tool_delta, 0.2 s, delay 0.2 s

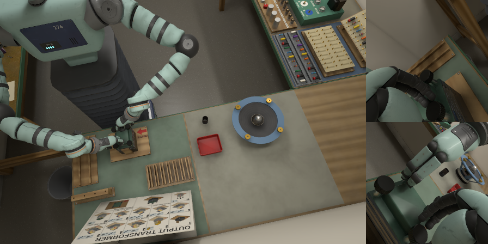R -366 959 282, 0 100 0, 91 0 41, 31, tips 13 18 104, 20 61 105, 5 61 105. L -319 961 372, -1 100 0, 91 0 41, 30, tips 12 -18 104, 20 -61 105, 5 -61 106. Base. Camera 1097, -6 93 37, 100 7 0

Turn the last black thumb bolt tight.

R499500504501500451496t500501500i500499500m500498500 L500500504500499451496t500497500i500502500m500503500 B500500500
